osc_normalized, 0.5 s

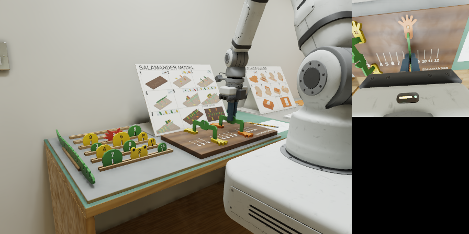R 448 -194 81, 0 0 -100, -2 -100 0, 4. Base. Camera -97 521 293, 76 -61 -24, -62 -78 2

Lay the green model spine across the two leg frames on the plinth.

[0.000, -0.001, -0.001, -0.003, 0.002, 0.001, 0.64, 0.000, 0.000, 0.000]
